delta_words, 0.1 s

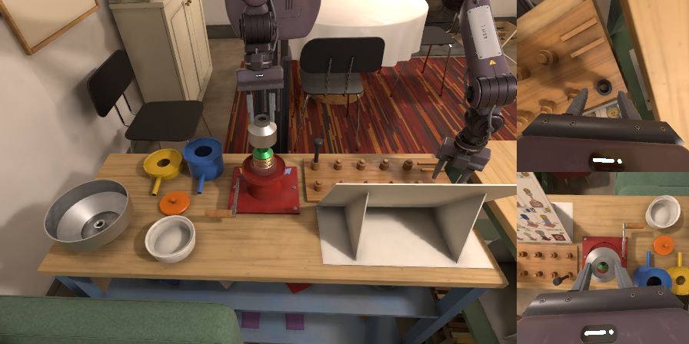R -9 423 625, 2 95 -31, -100 0 -7, 41. L 534 635 589, 0 100 0, 84 0 -54, 55. Base. Camera 691, -3 70 71, 100 4 0

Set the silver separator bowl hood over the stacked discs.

R down 33 tipaway 0 close 9 L right 0 B500500500
